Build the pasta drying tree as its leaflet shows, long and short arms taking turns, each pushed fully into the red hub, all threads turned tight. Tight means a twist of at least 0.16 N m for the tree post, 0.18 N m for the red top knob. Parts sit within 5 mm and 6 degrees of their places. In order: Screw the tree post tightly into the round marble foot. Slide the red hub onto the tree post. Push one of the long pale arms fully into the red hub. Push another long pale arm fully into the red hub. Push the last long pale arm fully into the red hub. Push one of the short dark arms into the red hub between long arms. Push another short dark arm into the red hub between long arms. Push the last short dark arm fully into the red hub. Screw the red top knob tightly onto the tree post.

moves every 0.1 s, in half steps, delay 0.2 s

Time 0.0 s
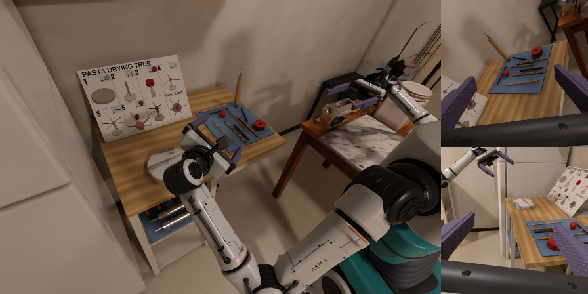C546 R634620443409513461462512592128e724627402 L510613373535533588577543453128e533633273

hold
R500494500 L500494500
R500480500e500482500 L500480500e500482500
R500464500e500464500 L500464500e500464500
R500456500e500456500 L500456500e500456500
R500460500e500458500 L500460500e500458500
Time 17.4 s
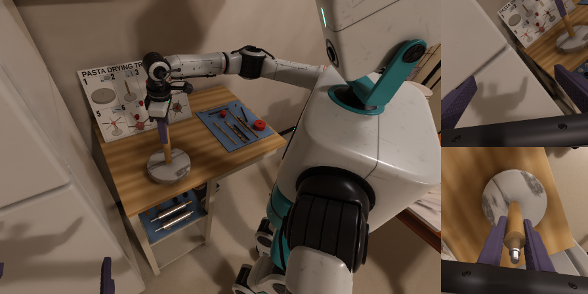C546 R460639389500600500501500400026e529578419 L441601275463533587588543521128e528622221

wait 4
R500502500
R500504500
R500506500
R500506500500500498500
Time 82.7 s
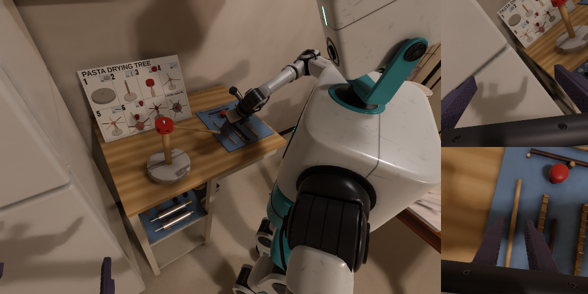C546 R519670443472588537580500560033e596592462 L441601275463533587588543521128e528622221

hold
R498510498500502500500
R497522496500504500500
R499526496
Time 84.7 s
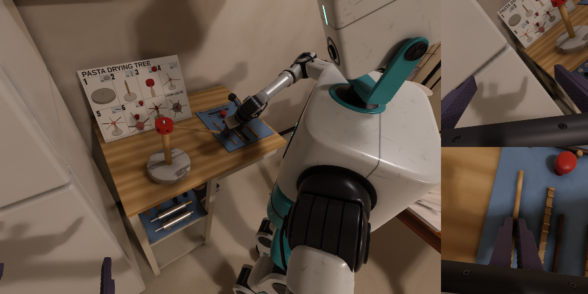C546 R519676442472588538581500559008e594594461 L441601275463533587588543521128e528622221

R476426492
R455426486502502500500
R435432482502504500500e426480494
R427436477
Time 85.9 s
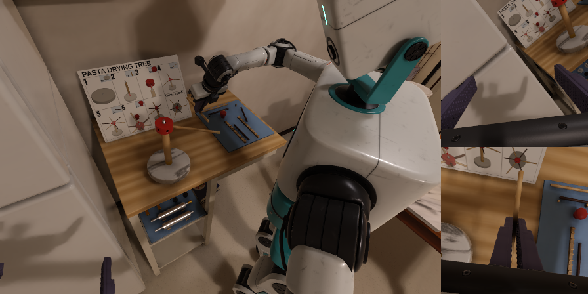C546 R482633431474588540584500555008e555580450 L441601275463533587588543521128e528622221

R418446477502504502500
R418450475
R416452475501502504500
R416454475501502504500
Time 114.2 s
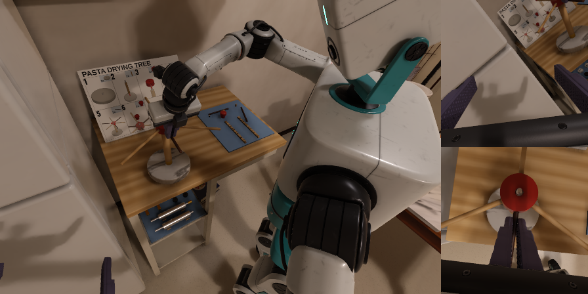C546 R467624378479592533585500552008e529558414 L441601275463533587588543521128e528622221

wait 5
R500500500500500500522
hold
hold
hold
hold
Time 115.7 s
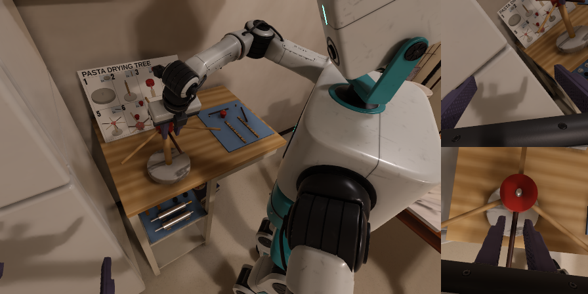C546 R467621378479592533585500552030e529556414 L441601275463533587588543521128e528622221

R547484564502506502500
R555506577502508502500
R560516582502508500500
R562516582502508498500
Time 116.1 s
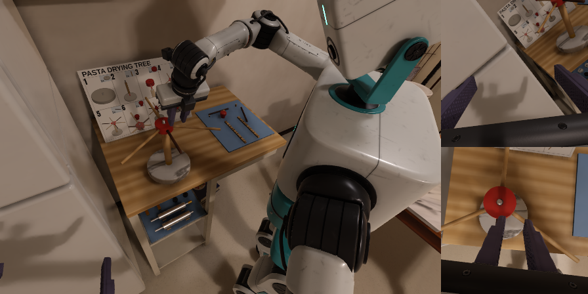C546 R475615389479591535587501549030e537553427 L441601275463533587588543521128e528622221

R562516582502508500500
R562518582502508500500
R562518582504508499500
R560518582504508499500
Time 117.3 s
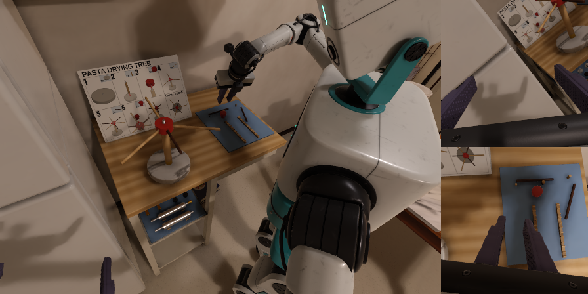C546 R515631443485589542594500533030e586564462 L441601275463533587588543521128e528622221

R554548571504508499500
R554552569504508501500e573520500
R552556570502508502500
R551556568502508502500
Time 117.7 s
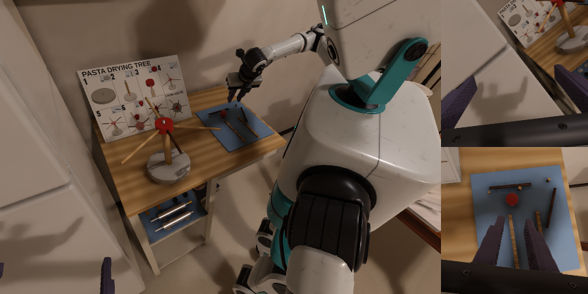C546 R527641460488589545596500527033e604570464 L441601275463533587588543521128e528622221

R551556568504508499500
R549556564504506499500
R541558553502506502500
R532558541
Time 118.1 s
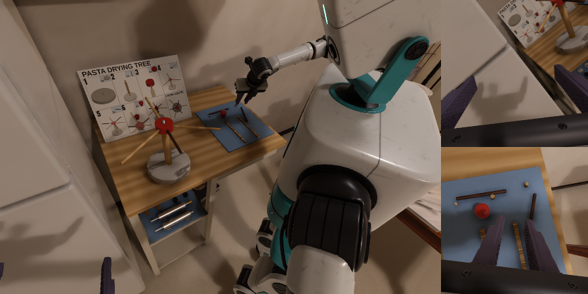C546 R539654475490588547598500521033e616574462 L441601275463533587588543521128e528621221

R519554527502502500500
R508546513502502500500
R503534504
R500520500
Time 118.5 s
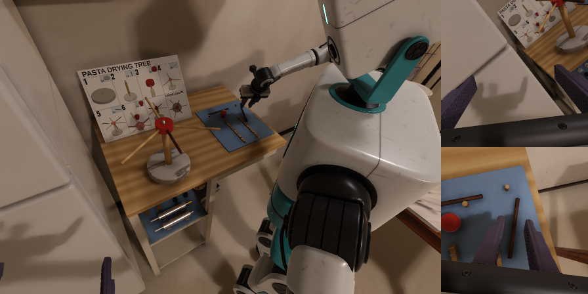C546 R545666483491587548598500519033e618577462 L441601275463533587588543521128e528621221

R500508500
hold
hold
hold
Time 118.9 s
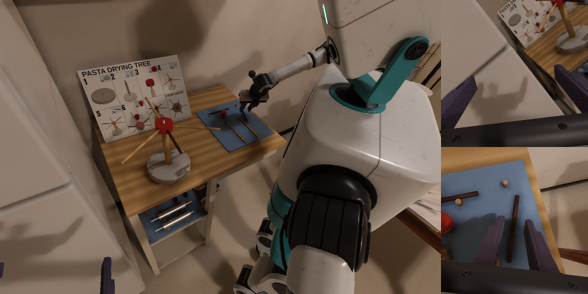C546 R545670483491587549598500518033e617578462 L441601275463533587588543521128e528621221

R500516498
R500532498
R498532500
R500522500498500500500e486500503
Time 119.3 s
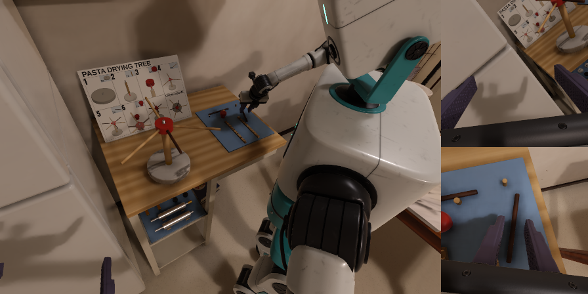C546 R545674483491587549598500518033e616579462 L441601275463533587588543521128e528621221

R500510500
hold
R500502500
R500502500500500500467
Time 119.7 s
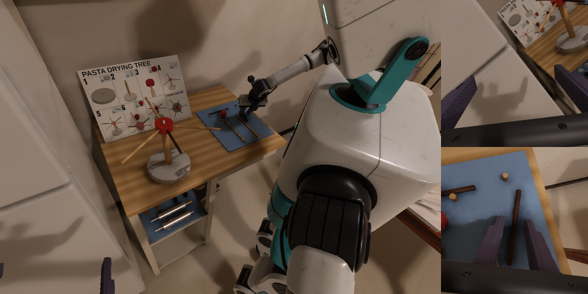C546 R545676483491587548598500518033e614578462 L441601275463533587588543521128e528621221

hold
hold
hold
hold
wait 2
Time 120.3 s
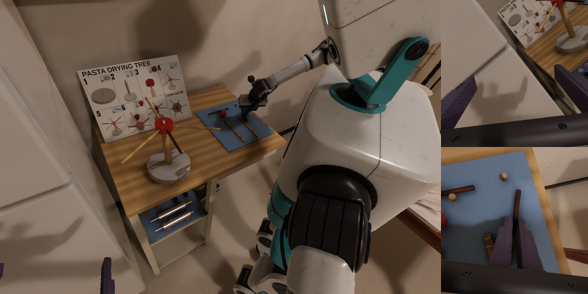C546 R545676483491587548598500518008e614578462 L441601275463533587588543521128e528621221

hold
R500482500
R498458498
R488436492500496500500
R476426482500490500500
R457428467500484500500
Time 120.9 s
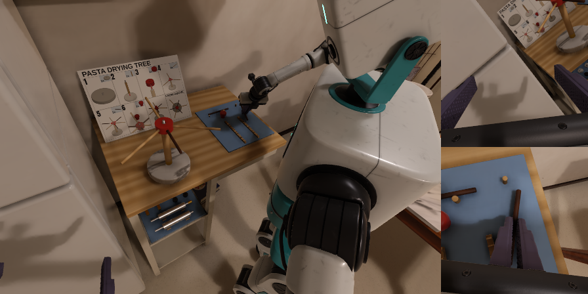C546 R544670483491587548598500519008e617577462 L441601275463533587588543521128e528622221

R440436452502478500500
R431440446502474500500
R431440446500472500500e453478509 Le500502500
R431442448498474498500
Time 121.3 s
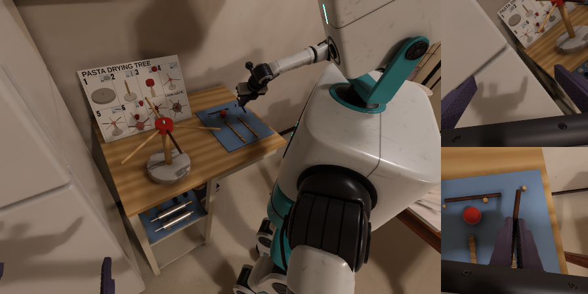C546 R534655474484587547595500532008e613574463 L441601275463533587588543521128e528622221

R431442446500474500500
R430444444500472500500
R430446444500472500500
R428448442500474500500
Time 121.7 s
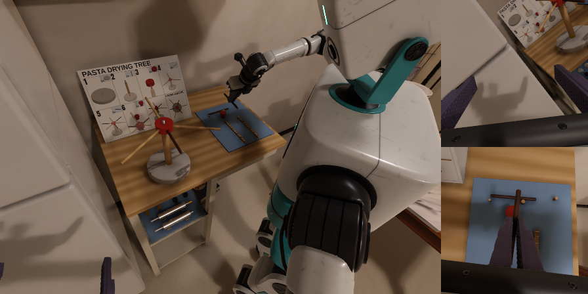C546 R519641462475587542586500551008e601569464 L441601275463533587588543521128e528622221

R426452441498474500500e438470493
R423456439498472500500e437470490
R423460439500472502500e436472486
R423464437500472502500
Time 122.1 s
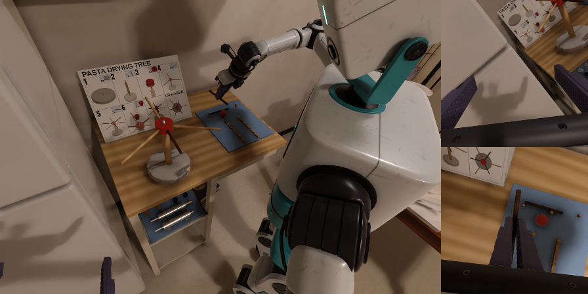C546 R502630449467587536573500568008e587563462 L441601275463533587588543521128e528622221

R423466435500472500500
R423470435500472500500
R421472436498472502500
R420478434498474502500
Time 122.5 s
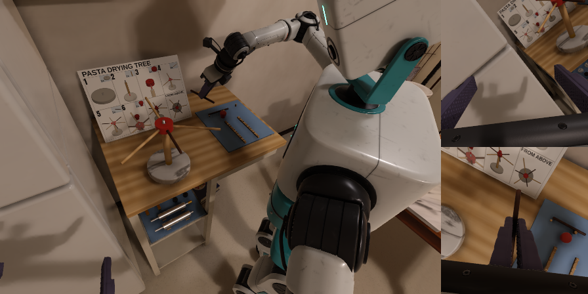C546 R485622434461587528557499582008e572559457 L441601275463533587588543521128e528622221

R420480434500474502500
R420480434500472502500e438488461
R420482432500472502500
R420484434500474502500
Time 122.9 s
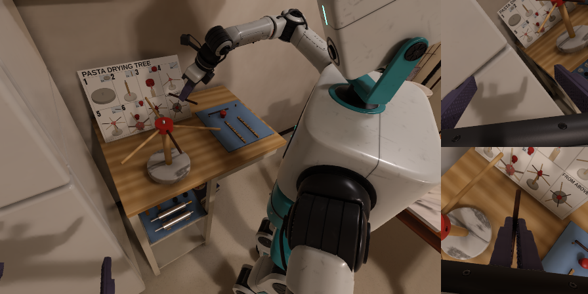C546 R468617420456587519539499592008e557557449 L441601275463533587588543521128e528622221

R420486434498474502500
R420484434498474502500
R422484433500474502500
R422488433500474502500
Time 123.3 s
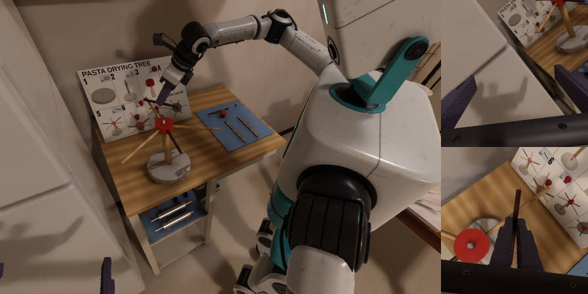C546 R450614404453588509519500598008e543557438 L441601275463533587588543521128e528622221

R427498438500474502500
R449522455500482502500
R471546475500490502500
R492552491
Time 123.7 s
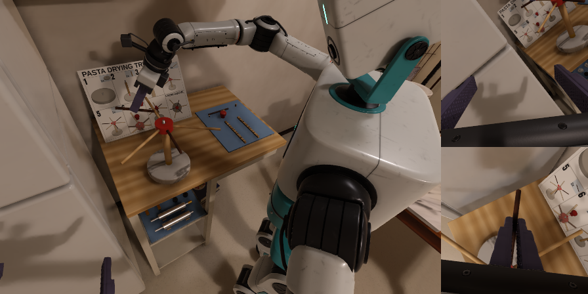C546 R434613390452588500500500600008e533560424 L441601275463533587588543521128e528622221

R508544499
R514526501
R514512501
R511504502
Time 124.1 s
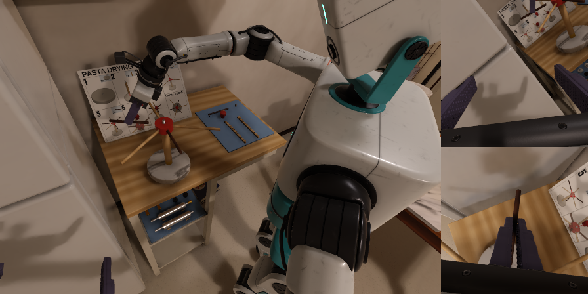C546 R433623388451587499497500600008e532565425 L441601275463533587588543521128e528622221

R504502501
hold
hold
hold
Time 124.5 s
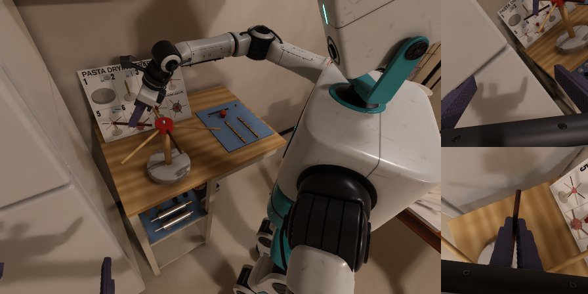C546 R435624388451587499498500600008e533565426 L441601275463533587588543521128e528622221

R504500499500498500500
R508500499
R510498500
R511498502
R508500500500500498500
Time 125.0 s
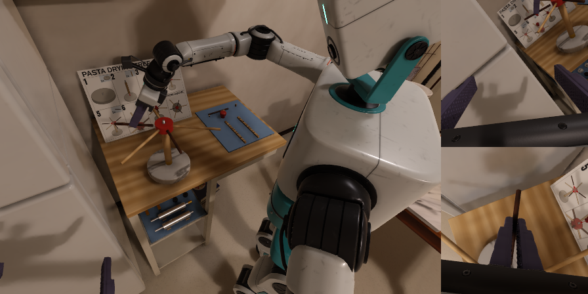C546 R436623388451587498497500600008e534564427 L441601275463533587588543521128e528622221

R504502499
R504500499
R504500499
R504500501
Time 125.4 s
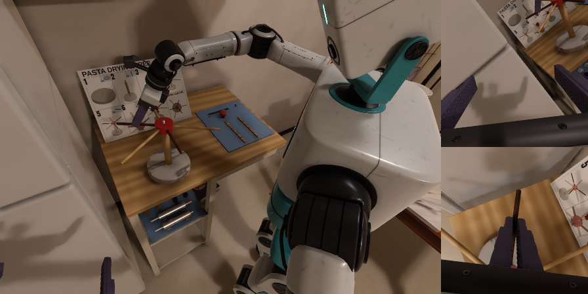C546 R438624388452588498497500600008e534564428 L441601275463533587588543521128e528622221

R506500501
R508500500
R510500500
R510500500
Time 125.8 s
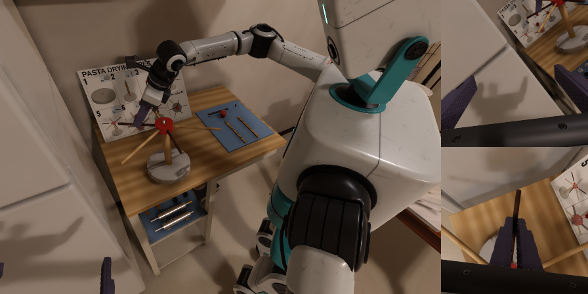C546 R439623388452588498497500600008e535564429 L441601275463533587588543521128e528622221

R510500500
R510500500
R510500500
R508500500
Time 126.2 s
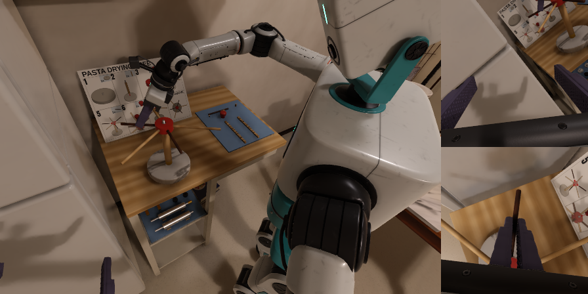C546 R441624388452587498497500600008e536564431 L441601275463533587588543521128e528622221

R506500501
R506500499
hold
R502500500500500500500
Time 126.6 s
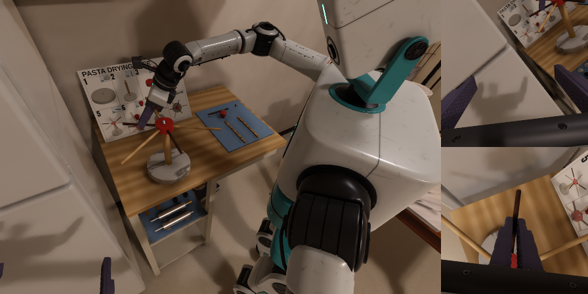C546 R442623388451587498497500600008e537563432 L441601275463533587588543521128e528622221

hold
hold
R502500500500500498500
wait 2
R502500500500500500522
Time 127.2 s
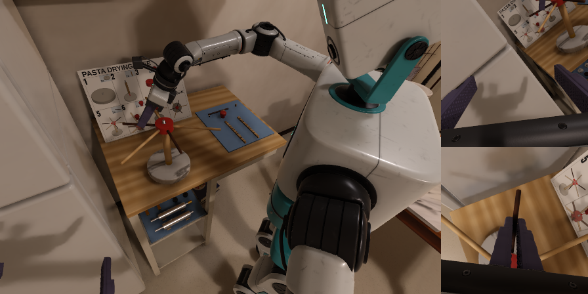C546 R442623388451587498497500600008e537564432 L441601275463533587588543521128e528622221

hold
hold
R502502500500500498500
hold
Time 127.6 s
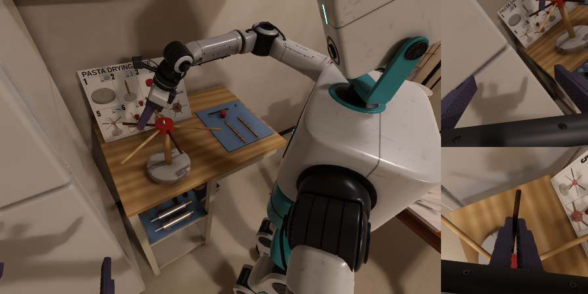C546 R442623388451587498497500600020e537564432 L441601275463533587588543521128e528622221

hold
hold
hold
R500478500
R503458504
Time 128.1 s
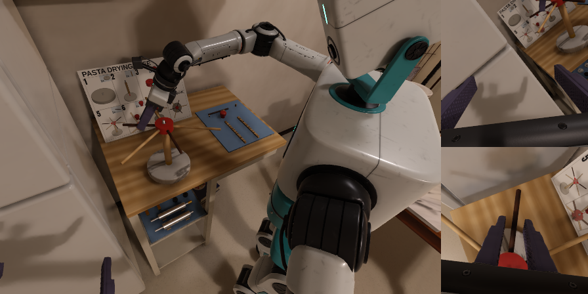C546 R442624388452587498497500600030e537564432 L441601275463533587588543521128e528622221

R514450522500498500500
R528456541500494500500
R543474565500490500500
R555492577500488500500
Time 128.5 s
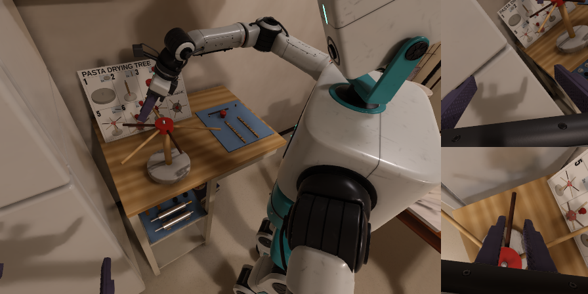C546 R446614393451587498495500600030e541559436 L441601275463533587588543521128e528622221

R558500583498488500500
R558502583498488500500
R558506583500488500500
R556508583500488500500
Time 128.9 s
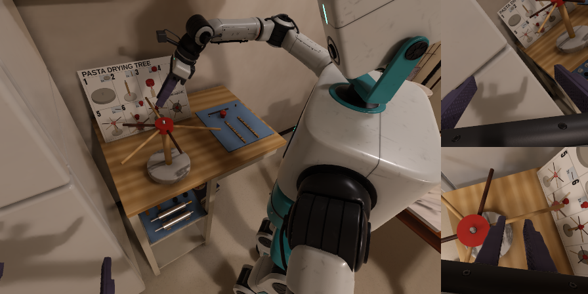C546 R458613411451587492486500599030e557562451 L441601275463533587588543521128e528622221

R556516581500488500500
R556522581500488498500e575514531
R556528579500488498500
R555534577500488500500
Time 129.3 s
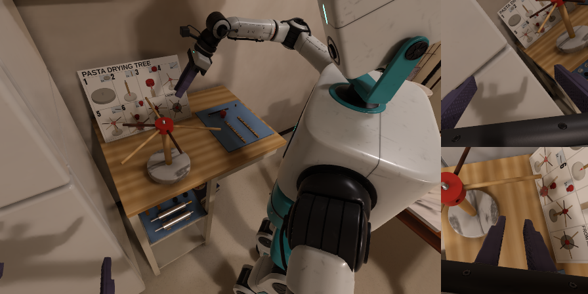C546 R471616429451587488476500597030e575566460 L441601275463533587588543521128e528622221

R553542575500488500500
R551546576500488500500
R550550572500488500500
R550554570500490500500
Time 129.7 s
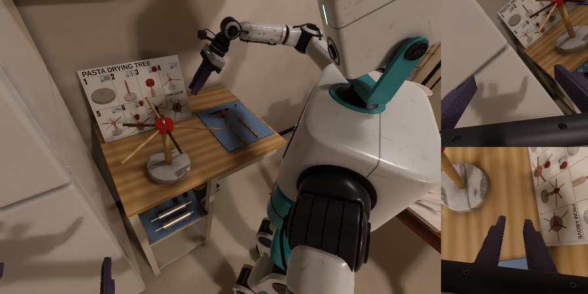C546 R482625446452586483467501594030e589572463 L441601275463533587588543521128e528622221

R548558568500490500500
R547560566500488500500
R547562566502488500500
R547562566502488502500
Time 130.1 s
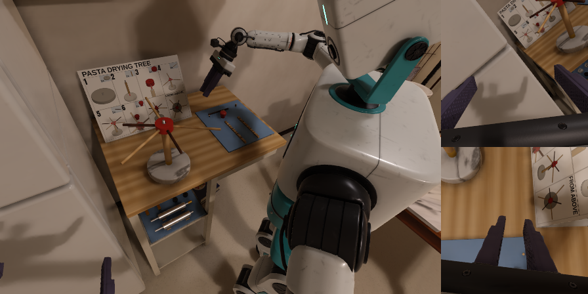C546 R493638462454586478459501591030e598577464 L441601275463533587588543521128e528622221

R545560567500488502500
R545560565500490500500
R536562552500490500500e492512500
R528564540500492500500e487514498
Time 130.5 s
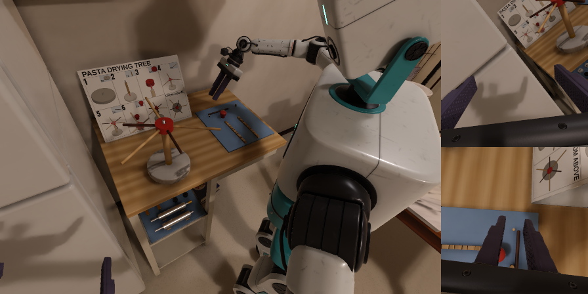C546 R503651476455586475451500587030e602582464 L441601275463533587588543521128e528622221

R517556525502496500500
R510548512
R503534506
R500520502
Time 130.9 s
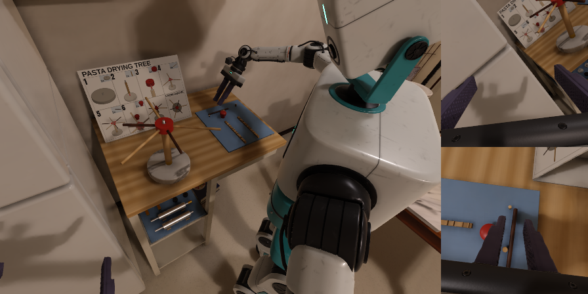C546 R508664482456586473448500585030e599585463 L441601275463533587588543521128e528622221

R500508500
hold
hold
hold
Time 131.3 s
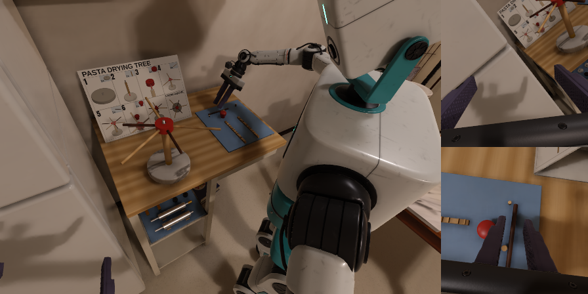C546 R508666482456586473448500585030e599587463 L441601275463533587588543521128e528622221

R500518500500500500495
R502534502
R502540500
R500534502
R500526500
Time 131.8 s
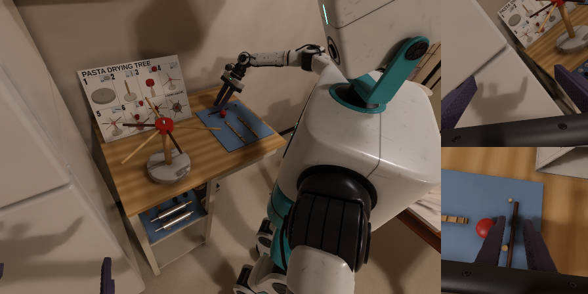C546 R508671483456586473448500585027e597589463 L441601275463533587588543521128e528622221

R500518500
hold
hold
R500502500500500500475
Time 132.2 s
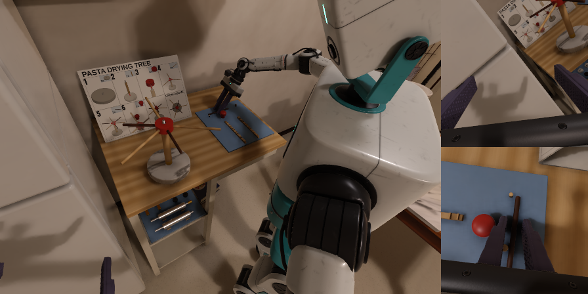C546 R508676483456586473448500585025e596591462 L441601275463533587588543521128e528622221

hold
hold
hold
hold
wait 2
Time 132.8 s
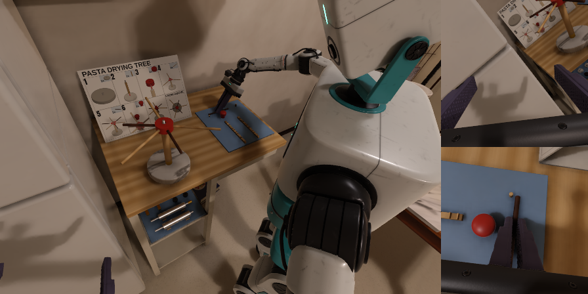C546 R508676483456586473448500585008e596591462 L441601275463533587588543521128e528622221

hold
R500480500
R500456498
R493434485500496500500
R484424468500492500500
R474428446500486500500
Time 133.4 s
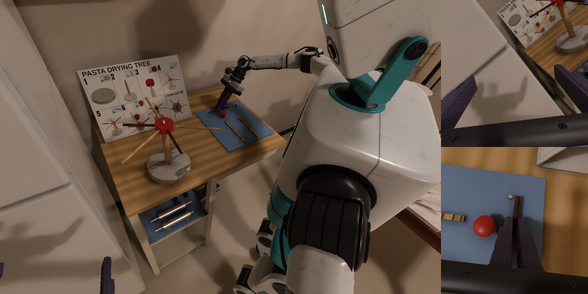C546 R508670482456586473448500585008e599587463 L441601275463533587588543521128e528622221

R464438427498482500500
R458442420498482500500
R460442418500480498500
R460444418500480500500
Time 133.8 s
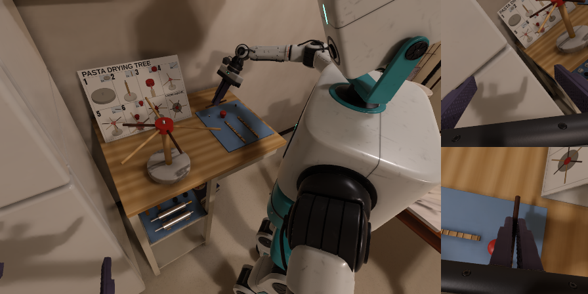C546 R502655469459586468439500579008e597583464 L441601275463533587588543521128e528622221

R458446418498482500500e461482499
R458448416498480500500e459476498
R458450416500480500500e452482495
R459452414500482500500e446490492
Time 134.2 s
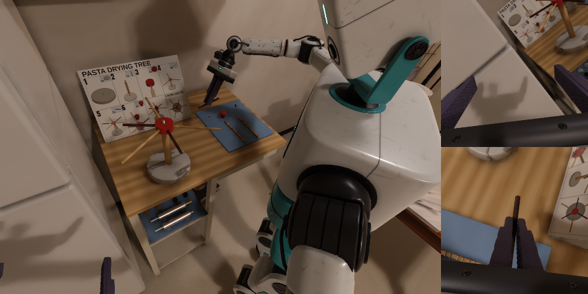C546 R493642451464586463428500569008e589578463 L441601275463533587588543521128e528622221

R457454414498482500500e441488489
R457456414498480500500e438484485
R457458414500480500500e437482481
R460464420500484502500
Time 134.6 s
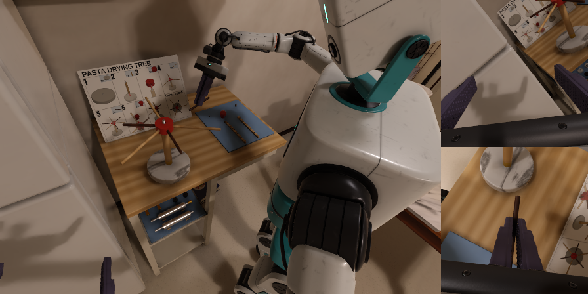C546 R483632432471586458418500558008e577575461 L441601275463533587588543521128e528622221

R464472429500488500500
R468480441498492500500
R475490452
R484498468
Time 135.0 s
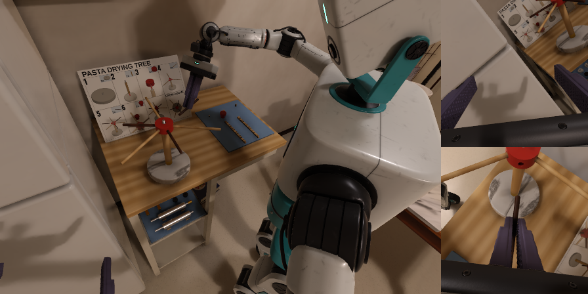C546 R475624415476586455412500548008e564573456 L441601275463533587588543521128e528621221

R490500481
R494500491
hold
hold
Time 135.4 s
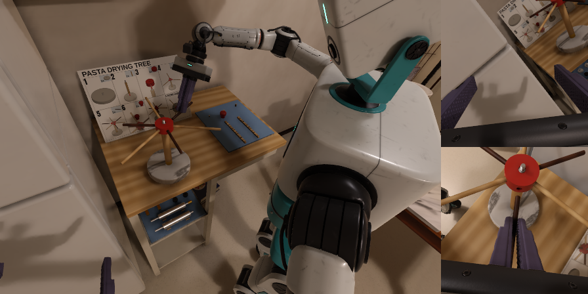C546 R472624409476586454412500547008e561573454 L441601275463533587588543521128e528621221

hold
R500500500
R497500496502498500500
R495498493
R495498493
